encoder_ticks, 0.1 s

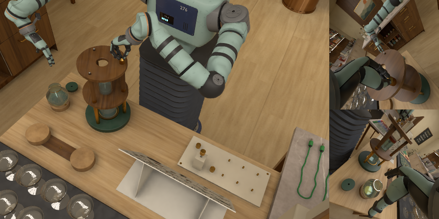R joints 29 77 -24 81 144 -95 -48, 432 -430 233, 0 0 -100, 21 98 0, 81, tips 9 -12 102, 18 91 103, 4 93 105. L joints 76 28 -47 115 101 -97 52, 355 -74 370, 1 0 -100, -30 95 -1, 2, tips 12 -31 104, 17 -45 105, 3 -47 105. Torso joints 311. Base. Camera 1004 438 1115, -56 -26 -79, -51 85 8
2377,2927,1780,2971,3691,967,1497,81,9,-12,102,18,91,103,4,93,105,2916,2367,1510,3361,3202,942,2642,2,12,-31,104,17,-45,105,3,-47,105,311,0,0,2048

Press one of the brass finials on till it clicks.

2383,2924,1777,2965,3691,963,1498,81,9,-12,103,18,91,104,4,92,105,2903,2364,1503,3358,3190,945,2633,0,13,-37,102,17,-41,104,3,-46,104,310,0,0,2048
